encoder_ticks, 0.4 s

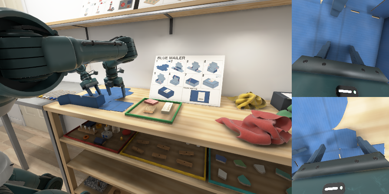R joints 92 14 -108 70 86 -66 57, 586 -54 34, 24 3 -97, 3 -100 -2, 101. L joints 74 31 -85 72 103 -64 -56, 552 88 18, 0 -50 -86, -100 0 0, 60. Torso joints 355. Base. Camera -131 -590 321, 86 39 -34, 40 -91 -3
3091,2207,824,2848,3029,1303,2701,101,2895,2404,1080,2867,3225,1318,1406,60,355,0,0,2048

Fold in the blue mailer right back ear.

3093,2154,877,2759,3106,1243,2641,69,2885,2397,1073,2857,3217,1326,1401,60,354,0,0,2049
